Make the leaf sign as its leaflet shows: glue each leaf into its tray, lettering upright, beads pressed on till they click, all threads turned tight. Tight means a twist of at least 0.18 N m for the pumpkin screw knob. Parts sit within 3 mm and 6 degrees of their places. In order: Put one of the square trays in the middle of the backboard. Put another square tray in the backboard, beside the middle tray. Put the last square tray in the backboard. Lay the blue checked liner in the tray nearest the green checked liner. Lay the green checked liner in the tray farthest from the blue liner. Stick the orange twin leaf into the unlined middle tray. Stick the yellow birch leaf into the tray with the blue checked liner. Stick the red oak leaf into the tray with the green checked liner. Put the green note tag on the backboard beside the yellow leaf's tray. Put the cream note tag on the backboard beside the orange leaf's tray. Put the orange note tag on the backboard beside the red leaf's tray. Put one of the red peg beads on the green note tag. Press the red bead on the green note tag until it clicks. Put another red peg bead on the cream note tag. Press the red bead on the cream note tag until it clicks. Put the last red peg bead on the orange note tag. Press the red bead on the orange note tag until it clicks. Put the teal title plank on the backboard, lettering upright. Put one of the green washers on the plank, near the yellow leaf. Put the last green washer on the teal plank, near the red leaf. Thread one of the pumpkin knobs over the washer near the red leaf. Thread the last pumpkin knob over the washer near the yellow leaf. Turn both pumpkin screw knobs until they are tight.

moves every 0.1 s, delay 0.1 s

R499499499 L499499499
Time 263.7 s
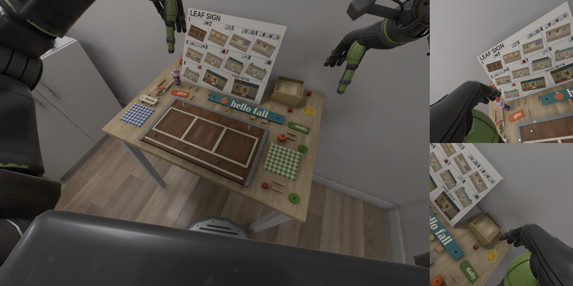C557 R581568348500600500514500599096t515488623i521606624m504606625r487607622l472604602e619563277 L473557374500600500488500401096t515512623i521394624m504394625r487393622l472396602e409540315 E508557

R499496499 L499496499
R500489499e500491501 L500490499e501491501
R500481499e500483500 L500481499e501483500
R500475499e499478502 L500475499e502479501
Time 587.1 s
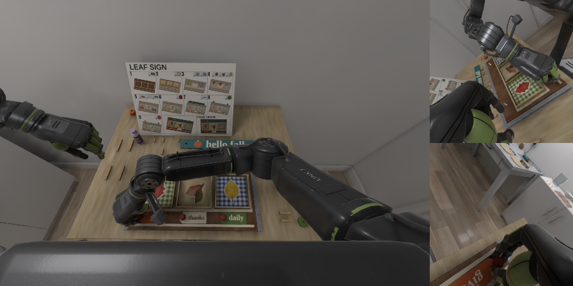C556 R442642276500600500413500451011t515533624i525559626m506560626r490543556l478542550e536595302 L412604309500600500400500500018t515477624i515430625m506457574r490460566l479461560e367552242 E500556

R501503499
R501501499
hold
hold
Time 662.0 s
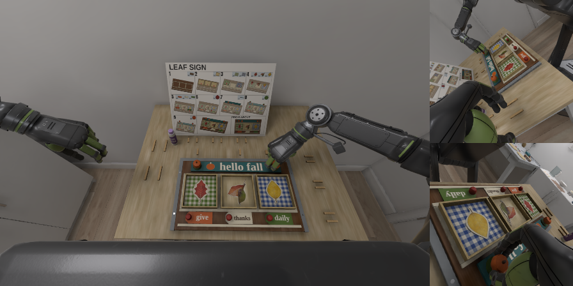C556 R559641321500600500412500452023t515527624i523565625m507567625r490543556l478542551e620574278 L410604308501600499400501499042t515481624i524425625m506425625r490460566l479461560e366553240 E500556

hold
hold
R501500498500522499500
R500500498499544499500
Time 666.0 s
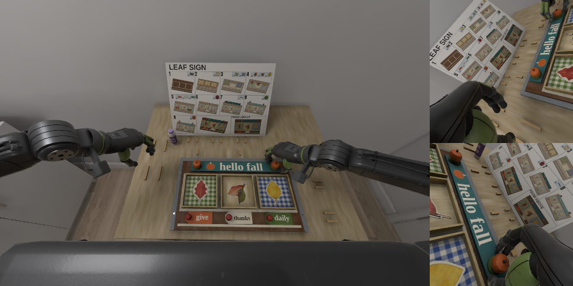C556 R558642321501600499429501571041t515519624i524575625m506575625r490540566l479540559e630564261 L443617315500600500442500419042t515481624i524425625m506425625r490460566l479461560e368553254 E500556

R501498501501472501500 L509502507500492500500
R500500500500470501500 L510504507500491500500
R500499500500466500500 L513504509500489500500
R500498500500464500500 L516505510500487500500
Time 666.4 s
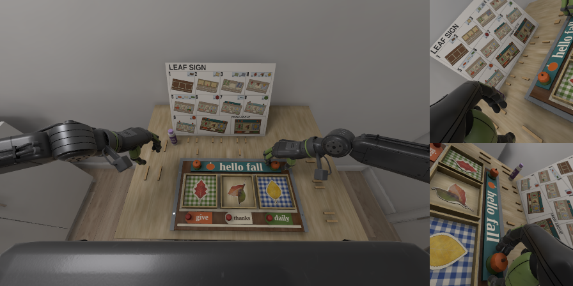C556 R559642321500600499406501533041t515519624i524575625m506575625r490540566l478539559e628563267 L447618319500600500454500411042t515481624i524425625m506425625r490460566l479461560e370553264 E500556

R499498499500459501500e488506525 L519506508500485500500
R499499499500454501500 L521507505501482500500
R500499500501451501500 L522507501501481500500
R500499499500450500500e476506536 L522507498500481500500
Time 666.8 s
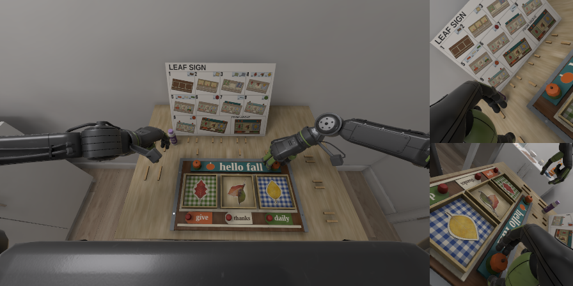C556 R559641321500600500405499470041t515519624i524575625m506575625r490540566l478539559e621567279 L456622322500600501477501403042t515481624i524425625m506425625r490460566l479461560e379557281 E500556

R499499499500450499500 L522507496500482500500
R500499499501451499500 L522507496500482500500
R500499499500451500500e472500530 L522508496500481500500e538515535
R500499499500450500500 L522508496500481500500e540516531
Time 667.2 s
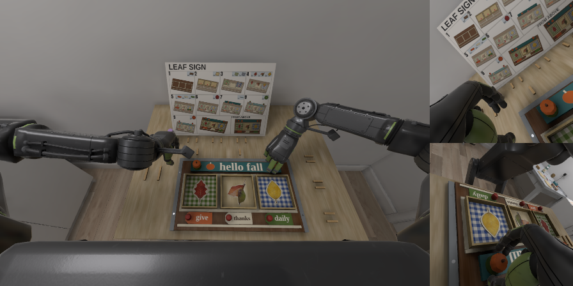C556 R558641321499600500451499413041t515519624i524575625m506575625r490540566l478539559e610568293 L466625321500600501505501400042t515481624i524425625m506425625r490460566l479461560e394563297 E500556

R500499500501450499500 L522508498500481500500e541516527
R500499499501451499500 L522507499500482500500e540520521
R499499499501465499500 L522507500500482500500e540517518
R500499499501486499500 L521508501500482500500e540507517
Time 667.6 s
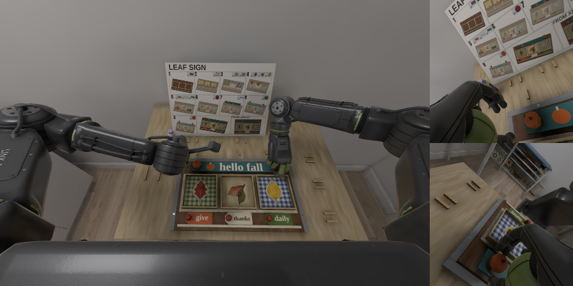C556 R558641321499600499522500402041t515519624i524575625m506575625r490540566l478539559e601567300 L476629320500600500533500405042t515481624i524425625m506425625r490460566l479461560e411571306 E500556

R500500499 L518510502500485500500e535500514
L513513502500490500500e526497510
L506510501500494500500e515499505
L501503500e505499502
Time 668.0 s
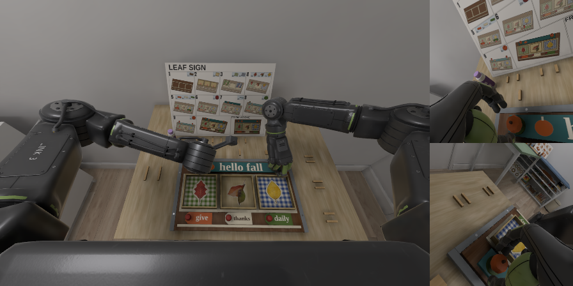C556 R558641321500600500528500404041t515519624i524575625m506575625r490540566l478539559e600567301 L483634322500600501551501414042t515481624i524425625m506425625r490460566l479461560e422571311 E500556

R499498499500500500500
hold
L499499499
hold
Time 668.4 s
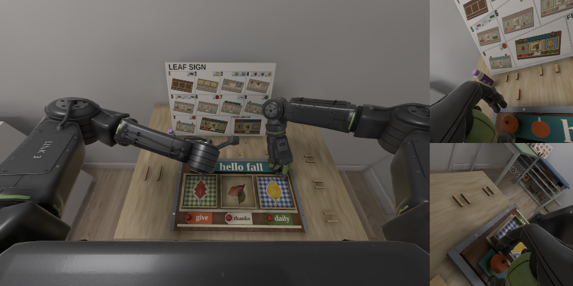C556 R558641321499600500528500404041t515519624i524575625m506575625r490540566l478539559e601567301 L483634322500600501552500414042t515481624i524425625m506425625r490460566l479461560e423571311 E500556

L499501499
L498508498501500501500
L498514498502500501500
L499514498
L499509498
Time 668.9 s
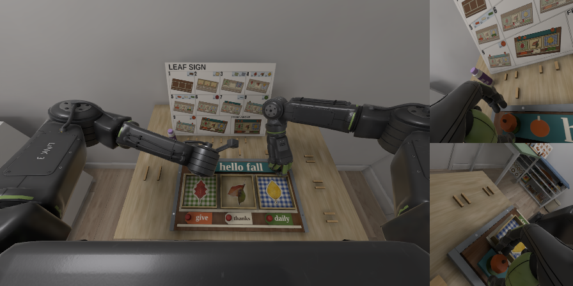C556 R558641321499600500528500404041t515519624i524575625m506575625r490540566l478539559e600567301 L483639322499600502552502414042t515481624i524425625m506425625r490460566l479461560e423574311 E500556

L499504499
hold
hold
Rt500502500i500497500m500498500 Lt500498500i500502500m500501500
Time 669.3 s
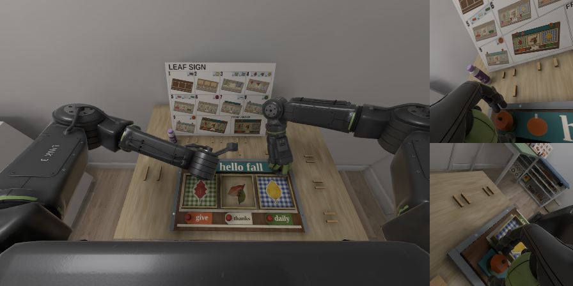C556 R558641321499600500528500404041t515519624i524575625m506575625r490540566l478539559e600567301 L482641322499600502552502414041t515481624i524425625m506425625r490460566l479461560e423574310 E500556

Rt500505500i500495500m500496500 Lt500495500i500505500m500504500
Ri500495500m500496500 Li500505500
Rt500504500i500495500m500496500 Lt500496500i500505500m500504500
Rt500504500i500495500m500496500 Lt500496500i500505500m500504500
Ri500495500m500496500 Lt500496500i500505500m500504500
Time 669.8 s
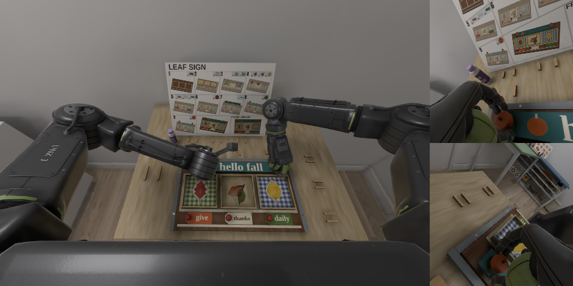C556 R558641321499600500528500404030t515524624i524569625m506569625r490540566l478539559e600567301 L482641322499600502552502414031t515476624i524431625m506430625r490460566l479461560e423574310 E500556

Rt500504500i500495500m500498500 Lt500496500i500505500m500504501
Rt500501500i500499500m500499500 Lt500501500i500501500m500504501
Rt501508498i499496499m500496499r500500499l501500499 Lt500495499i499503499m500501499
Rt501516495i499492497m500492497r500500497l501501497 Lt501486497i499507498m500504498r500500498l500500498
Rt502519494i498490496m500491496 Lt502479494i499510497m500507496r500500497
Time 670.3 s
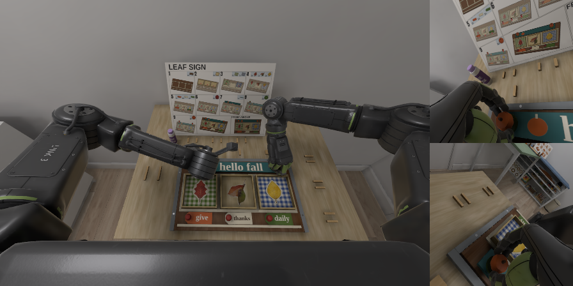C556 R558641321500600500528500404025t515527624i524566626m506568625r490540565l479539559e601567301 L482641322499600502552502414027t515475625i524434626m506433625r490460566l479461560e423574310 E500556

Ri498491497r500500497l501500497 Lt502479494i499510497m500508497r500500497l501500497e498508496
Rt502519495i498490498m499490497r500500497l501500498 L500499499i498512497m500509497r500500497e494522490
Rl500500498 Lr500500497l501499497e492529486
Ri499490497r500500497l500500498 Lr500500497e493530484
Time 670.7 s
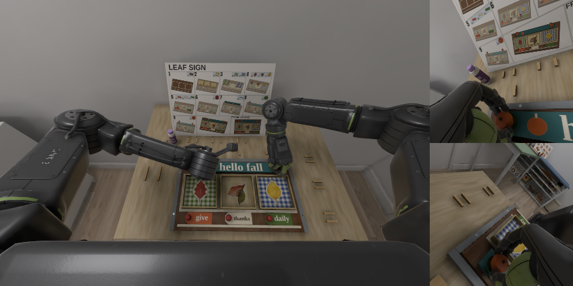C556 R558641321500600500528500404024t515528624i524565625m506567625r490540561l479540555e600567301 L483641321499600502552502414024t515473624i524434626m506434625r490460562l479461556e421583307 E500556

Lr500500497l500500498e495530483
Rr500501497l500501498 Lr500499497l500500498e497529483
R499499499500502500500 L500499499501503500500e496521486
R499499499500520500500 L499499499500520500500e482495495
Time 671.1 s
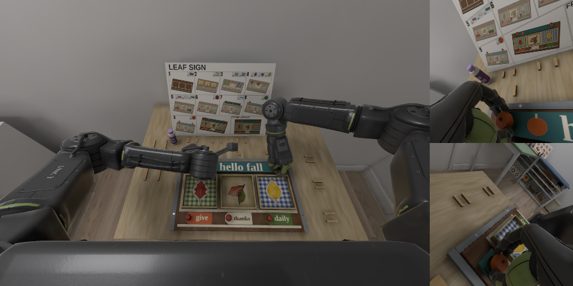C556 R558641321500600500527500404023t515527624i524565625m506567625r490540558l478540553e601567301 L482641321499600502551502414024t515473624i524434626m506434625r490459558l479460553e420594300 E500556

R500499499500542500500r500501499l500501499 L499499499500539500500r499499498l500499498
R500499499500552500500 L499499499500548501500
R500499499500553499500e526500476 L499499499500551501500
R500499499500553500500r500501499 L498499499500551501500t502479494r500498499l500499499
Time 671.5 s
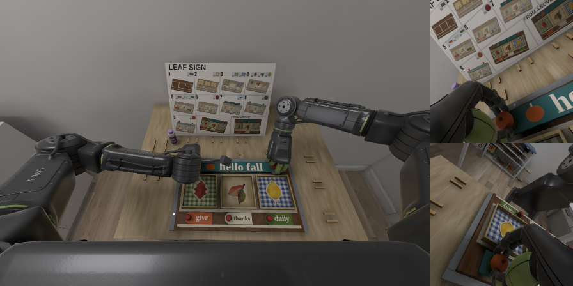C556 R558641321500600500466500406023t515528624i525565625m505567625r490541557l478541551e610568293 L482641322499600502496502400024t515474624i524435626m506434625r490458556l479459551e403583297 E500556

R500499500500553500500 L498499499500551501500
R500499500500553500500e528495464 L498500499499551501500
R500499500500552500500 L498500499498550500500
R500498500501541500500 L498500499499539499500e497462507
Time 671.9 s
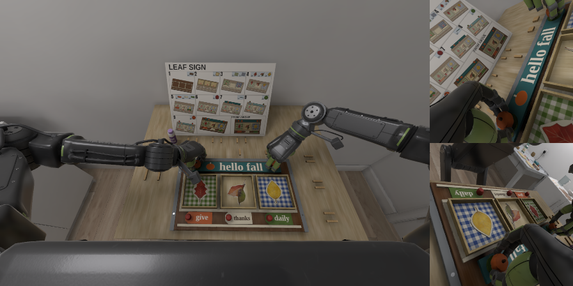C556 R558641321500600499405500468023t515528624i525565625m505567625r490542556l478541551e622566278 L482641322498600502421500439024t516473624i524434626m506434625r490457556l478458551e392567295 E500556

R500498500501529500500 L498500499500527499500
R500498500501523500500 L498500499499522500500
R500498500501521500500 L498500499499520501500
R500498500501521500500e503498492 L498500499499520501500e520468516
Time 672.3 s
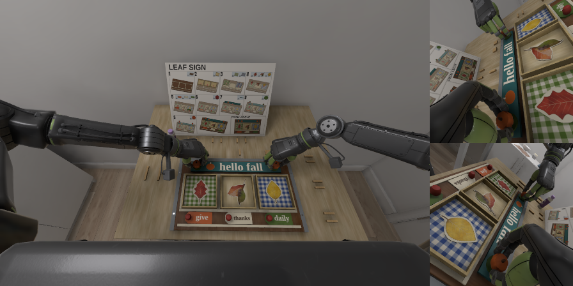C556 R558641321500600499400500504023t516528624i525565625m505567625r490542556l478541551e627565269 L482641322500600502405500469024t516473624i524434626m506434625r490457556l478458551e396553300 E500556

R500499500501520499500e502497494 L497500500500519501500e515480511
R500498500501519499500t500517495i497489497r499501499 L498500500500517501500e503502502
R500498500501518499500 L498500500500517501500t500481494
R500499500501518499500 L498500500500518501500e495525496
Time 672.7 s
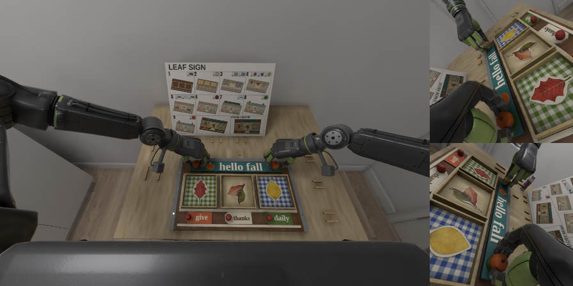C556 R558641321500600499406500534023t516528624i524566625m505567625r490543556l478541551e628563265 L482641322499600503400499496024t516473624i524434626m506434625r490457556l478458551e398551302 E500556

R500499500501519500500 L498500500500519501500
R500499500500520500500 L498500500499519501500e499526497
R500499500500523499500 L498500500499523501500
R500499500500526498500 L498499500500526500500
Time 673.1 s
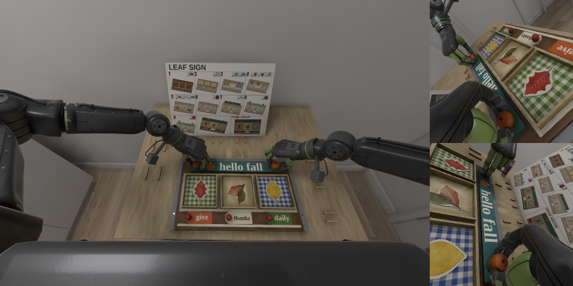C556 R558641321499600499420500560023t516528624i524566625m505567625r489543556l478541551e630562262 L482641322499600502403499525024t516473624i524434626m506434625r490457556l478458551e399562302 E500556

R500499500500528499500 L498499500500527501500
R500499499500531499500 L498500501500529501500
R500499500500535499500 L498500501500532501500e526503515
R500499500500538500500 L498500501501535502500
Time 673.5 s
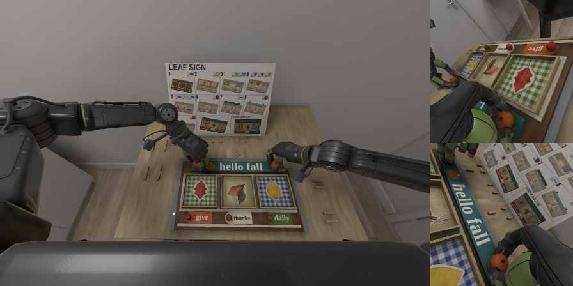C556 R558641321500600499454501589023t516528624i524566625m505567625r489543556l478541551e629567261 L482641322500600502423499564024t515473624i524434626m506434625r490457556l478458551e407565306 E500556

R500499500501543500500 L498500501501541502500
R500499500500549499500 L498500501500547502500e541501517
R500498501499553499500 L499500500500550502500
R500498501499554499500t499518494m501491496e467533537 L499500500501550502500e541495513
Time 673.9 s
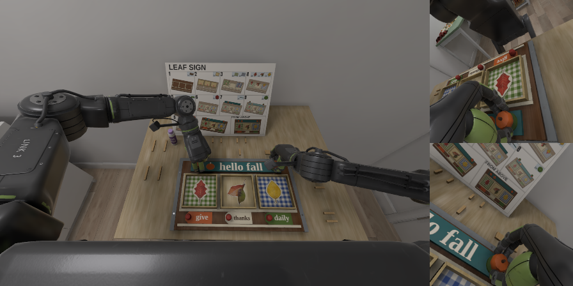C556 R558641321499600499521501598023t516528624i524565625m505566625r489543556l478541551e622579271 L482641322500600502477498597024t515473624i524434626m506434625r490457556l478458551e423566313 E500556

R500498499500538498500 L499500500501535502500
R500498499500516498500 L498500500501515501500
hold
hold
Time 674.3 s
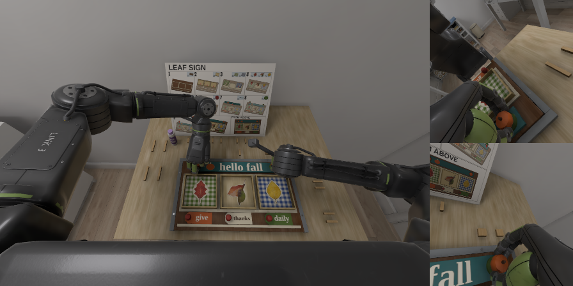C556 R558642321499600500561500579023t514527624i524564625m506566625r489543556l478541551e615585277 L482641322500600502519498598024t514473624i524434626m506434625r490457556l478458551e429565314 E500556

Rt501518495i499492497m500493497 Lt501482495i499511497
Rt500508498i499496499m500497499 Lt501492498i500505499m500504499
Rt500499500i500501500m500501500 Lt500501500i500499500m500499500
Rt500497500i499503500m500502500 Lt500503500i499497500m500497500
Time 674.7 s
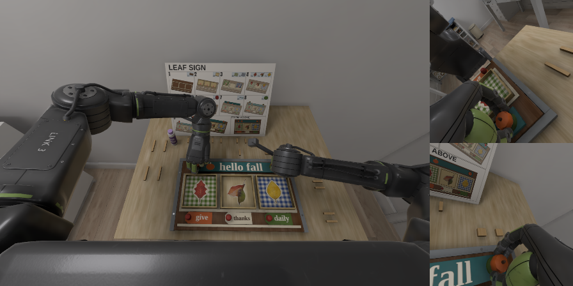C556 R558642321500600500561500579025t514526624i524565625m506567625r489543556l478541551e615585278 L482641322500600502519498598026t514474624i524434626m506433625r490457556l478458551e430565314 E500556

Rt500496500i500504500m500504500 Lt500504500i499495500m500496500
Rt500494500i500509500m500507500r500499502l501499502 L500499499500500500500t501507500i499491500m500493500r500501502l500501501
Rt501495500r500498506l500499503 L500499499t501505500i500494500m500493500r500502506l501502505
Rt501497500i500504500m500503500r500499505l501497504 Lm500497500r500501504l500501504
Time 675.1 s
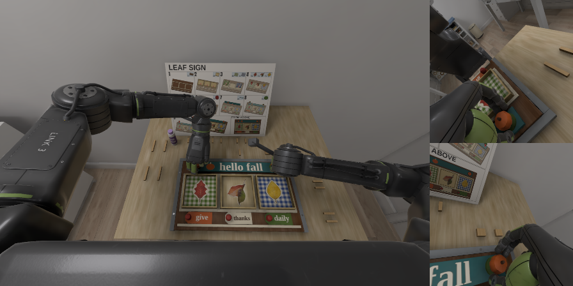C556 R558641321500600500561500579039t514520624i524574625m506574625r490542558l478541553e615585278 L482641322499600502519498598040t515480624i523425626m506425625r490458558l478460552e430565314 E500556

R499499498500499500500l501499505 L499499499500499500500r500503504l501501506
R499499499500484500500r501498503 L499499499500485500500r500502504
R499499499500462500500r501498504l500501503 L499499499501464499500l501501504e473503493
R499499498500449501500t500501500r500499503l500500502 L499499498501452499500r500500502l500500502
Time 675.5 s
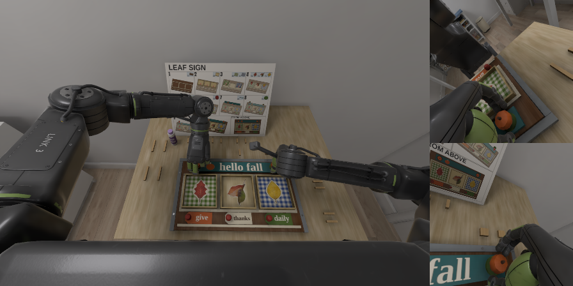C556 R558642321500600499537501593041t515519624i524574625m506574625r490540564l479540558e620580273 L482642322499600503493497600041t515481624i524425626m506425625r490460564l479461559e424565313 E500556

R500498497500446501500 L498498498500449499500r500500502e458501485
R500497498501451501500r500501501 L498499499500453498500
R500498498501457501500e512474483 L499498500500460498500
R500499499500461501500 L500499499500464498500r500499501e471496485
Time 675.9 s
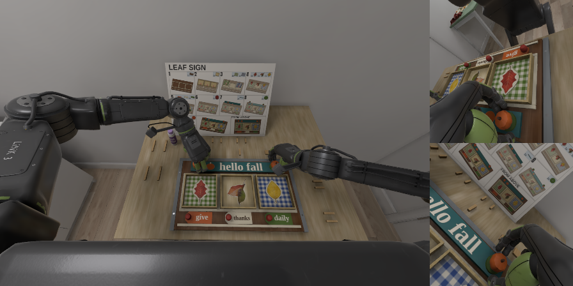C556 R558641320501600499465501594040t515519624i524574625m506574625r490540565l478539559e629567262 L481641322499600502430498572041t515481624i524425626m506425625r490460565l479461560e408566307 E500556

R500499500501465501500 L500499499501467499500
R500499500501470501500 L499498499501472499500
R500498500500472501500 L499499499500474499500
R500498500500473501500 L499499498500474499500e488490493
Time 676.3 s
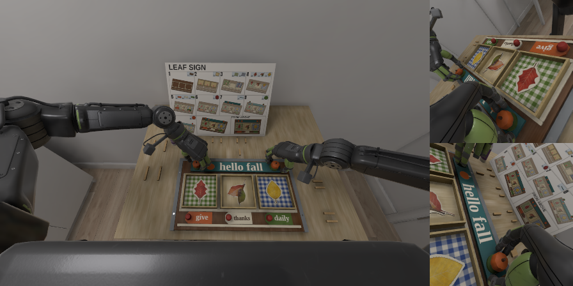C556 R559641321500600499426501567040t515519624i524574625m506574625r490540566l479539559e630562262 L482641322499600502406498533041t515481624i524425626m506425625r490460566l479461560e399563301 E500556

R499499499501473500500 L499499498500475499500e491482496
R499499499501473500500 L499499499501475499500
R499498499500473501500 L499499499501475500500
R499499499500473501500e494501516 L500499498500475500500e493499494
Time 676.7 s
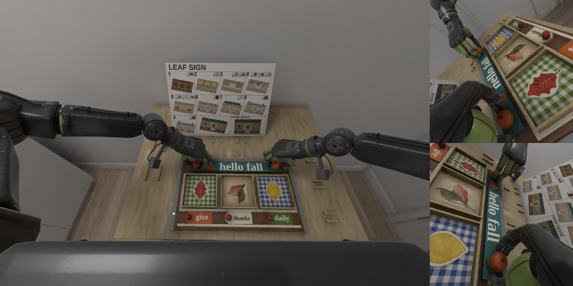C556 R559641321500600500405500532040t515519624i524574625m506574625r490540566l479539559e628561266 L481641322499600503400499495041t515481624i524425626m506425625r490460566l479461560e396555300 E500556

R499499499500472500500 L501499497499474499500e486523486
R499498499500471500500 L499500498500472499500
R499498499500470500500 L498499500501471499500
R499499499500466500500 L500499500501467499500
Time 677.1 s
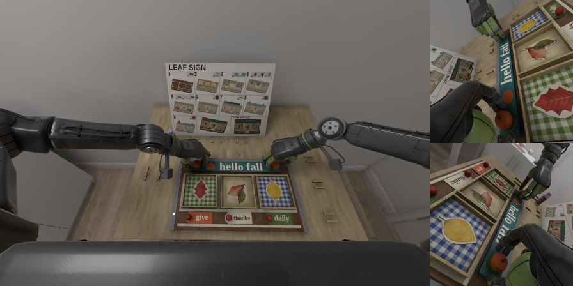C556 R559641321500600500401500489040t515519624i524574625m506574625r490540566l479539559e625563274 L482641321499600502410500456041t515481624i524425626m506425625r490460566l479461560e391566294 E500556

R499500499500458500500 L500499500501460499500
R500500500500451500500e476505535 L501499500501454499500
R500499500500448500500 L501499500501451499500
R499499500501447500500e470501535 L501499500501449499500e534535510
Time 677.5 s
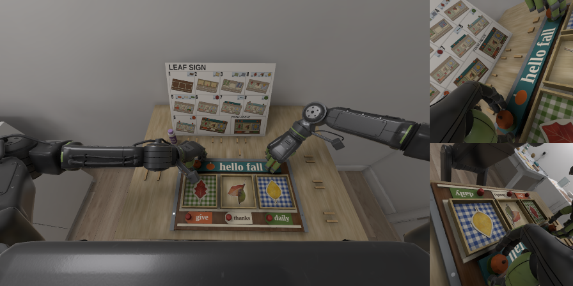C556 R559641321499600499432499426040t515519624i524574625m506574625r490540566l479539559e615566288 L482641322500600502457502410041t515481624i524425626m506425625r490460566l479461560e395583291 E500556

R499499499501447500500 L501499500500449499500
R500499499501450499500 L501499499500452500500
R500499499500459499500e477497520 L501500498500461501500e540525508
R499499499500466499500 L501500498500467501500
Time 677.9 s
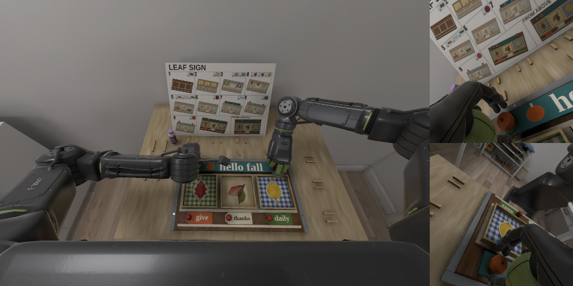C556 R558641320499600499499499400040t515519624i524574625m506574625r490540566l479539559e604565299 L482641322500600502526502403041t515481624i524425626m506425625r490460566l479461560e412596295 E500556

R499499499501470499500 L501500498500472500500e529501514
R499499499501481499500 L501499498500482500500e518488517
R500499499500493500500 L499498500
R500499499500499500500
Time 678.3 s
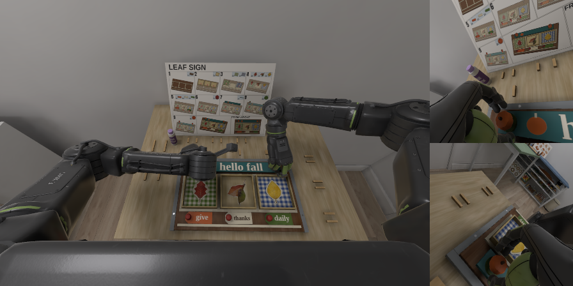C556 R558641320499600500528500404040t515519624i524574625m506574625r490540566l479539559e600564302 L483641322500600503551502414041t515481624i524425626m506425625r490460566l479461560e419595299 E500556

L499500499
Rt500505500i500495500m500496500 Lt500495500i500507499m500505500
hold
Ri500495500m500496500 Lt500495500i500506500m500505500
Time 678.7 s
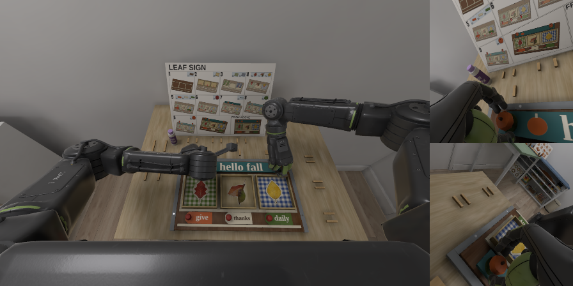C556 R558641320500600500528500404033t515523624i524571625m506571625r490540566l479539559e600564302 L482641322500600502551502414033t515478624i524431625m506429625r490460566l479461560e419595299 E500556

Rt500499500i500495500m500496500 Lt500496500i500504500m500505500
Ri500495500m500496500 Lt500496500i500505500m500505500
Ri500495500m500496500 Lt500501500i500503500m500505500
Ri500495500m500496500 Lt500497499m500502499
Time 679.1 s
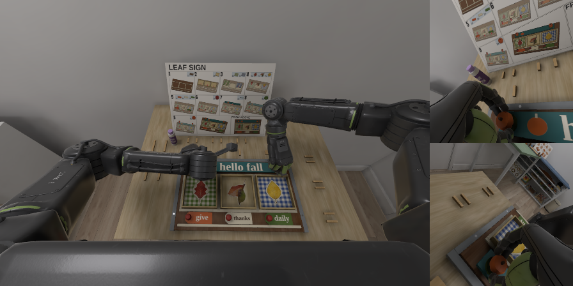C556 R558641320500600500528500404029t515522624i524565626m506566625r490540566l479539559e600564302 L482641322500600502551502414027t515476625i524434626m506433626r490460566l479461560e419595299 E500556

Ri500494500m500495500 Lt501489497i499505498m500504498r500500498l500500498
Rt500503500i499498500m500499500 Lt502481495i499509497m500507497r500500497l501500497
Rt501510498i499496498m500497498r500500499l500500499 Lt502480495i499510497m500509497r500500497
Rt501517496i498492497m500494497r500500497l501500497 Lm499510496r500500497l501499497
Rt502520495i498490496m499491496 Li498511497r500500497
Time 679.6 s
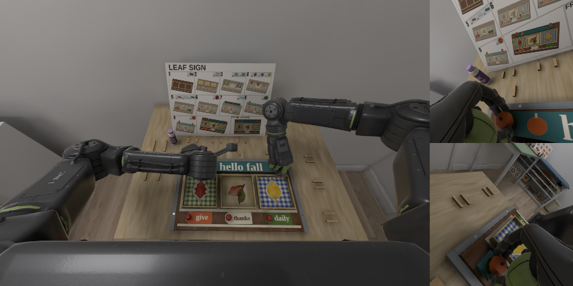C556 R558641320500600500528500404025t515524624i524563626m506565625r490540565l478539559e600565302 L482641322499600502551502414024t515473624i524434625m507434625r490460563l479461557e419595299 E500556

R499499499500503500500r500500497l501501497 L500499499500502500500r500500497l500500498
R499499499500520500500t501519495i498489496m499490496r500500497 L499499499500519501500r500500497l500500498
R499499499500541500500m500490497l500500498 L499499499500539501500t501487497i499508498m500507498l500500498e466475500
R499499499500551500500r499500497l500500498e523501481 L498499498500549501500t500485496r500499497l500499498
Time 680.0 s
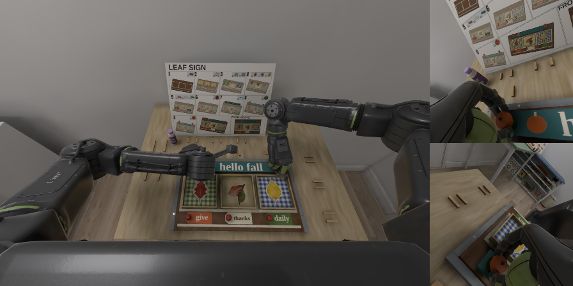C556 R558641320500600500506500400023t515525624i523563625m506564625r491540561l479540555e604566298 L482641322499600502533502406024t516473624i524434625m505434625r490460559l479460554e412590299 E500556

R499499500500553499500 L498500498500551501500t501483495i499509497m500508497l500499498
R500499500500553499500i499489497m500490496r500501497l500501498 L498500498500551501500t501481494i499511497m500509496e459465488
R500499500500553500500 L498500498499551501500r499499499l500499499
R501499501500554500500 L498500498499552501500t500482495i498511497
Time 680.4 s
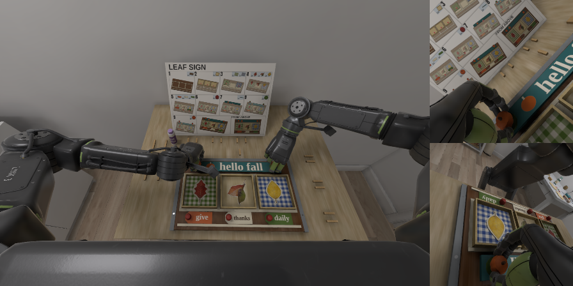C556 R558641320500600499432500426023t514525624i524562625m506565625r490541558l479541553e616565287 L482641322498600503458502409024t516473624i524434625m506434625r490459557l479459552e396575295 E500556

R501499500501553500500t503518495r500501499l500501499e527493463 L498500498499550500500r499499499e487458501
R501499500501541500500 L498500499499539500500
R502499500501529500500 L498500499499528500500
R502499500501524500500m499488495r499501499l500500499 L498500499499523500500
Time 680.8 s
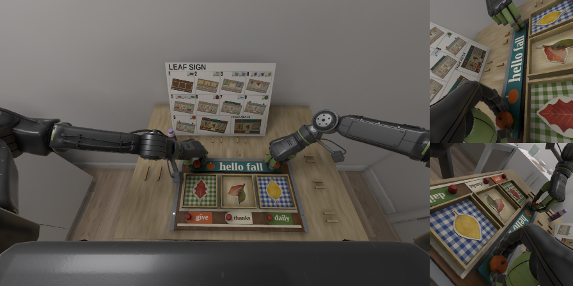C556 R558641321499600499401499487023t514526624i525563626m507566625r490542557l478542551e625563274 L482641322499600502411500454024t515472624i524434625m506433625r490458556l478458551e394559298 E500556

R501499500501523499500e504498490 L498501498499522500500e522459518
R502499499500521499500 L498501498499520500500e530455520
R502499499501517500500 L498500499500515501500
R502499499501513499500 L498500501501511501500
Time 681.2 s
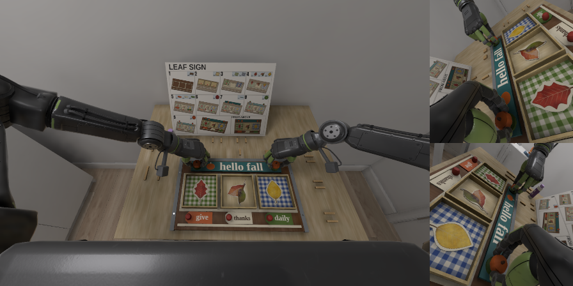C556 R558641321499600499403499523023t515526624i525563626m506565625r490542556l478542551e628561268 L482641321500600502401500486024t514472624i524435625m506433625r490458556l478458551e404542305 E500556

R502499499501511499500 L498500500501511501500
R501499499500511499500 L498500500500511501500
R501499499500511499500 L498500500499511501500
R502499499500510499500 L498500500500511500500e491522495
